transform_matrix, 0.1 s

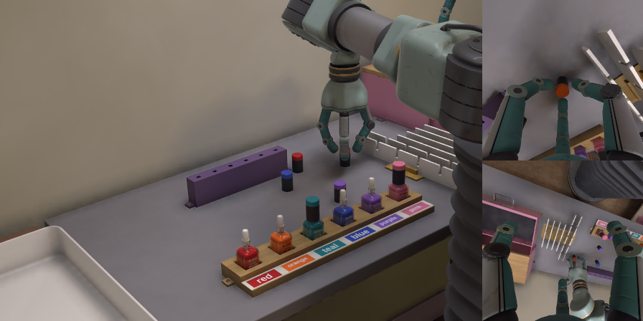R 433 -131 299, 0 0 -100, 0 100 0, 142, tips 0 -82 147, 71 41 147, -71 41 147. L 611 54 37, 0 0 -100, -6 -100 0, 34, tips 0 25 146, 21 -13 146, -22 -12 146. Base. Camera -531 749 616, 85 -34 -41, -40 -91 -6
right matrix: -1.000 0.003 -0.003 0.433 0.003 1.000 0.002 -0.131 0.003 0.002 -1.000 0.299; gripper: 0.142; thumb: 0.000 -0.082 0.147; index: 0.071 0.041 0.147; middle: -0.071 0.041 0.147
left matrix: 0.998 -0.058 -0.004 0.611 -0.058 -0.998 -0.001 0.054 -0.004 0.001 -1.000 0.037; gripper: 0.034; thumb: 0.000 0.025 0.146; index: 0.021 -0.013 0.146; middle: -0.022 -0.012 0.146
base: 0.000 0.000 0.000

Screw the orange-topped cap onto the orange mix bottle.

right matrix: -1.000 0.003 -0.002 0.433 0.003 1.000 0.001 -0.131 0.002 0.001 -1.000 0.299
left matrix: 0.998 -0.059 -0.003 0.612 -0.059 -0.998 -0.001 0.054 -0.003 0.001 -1.000 0.035; index: 0.022 -0.013 0.147; middle: -0.022 -0.012 0.147
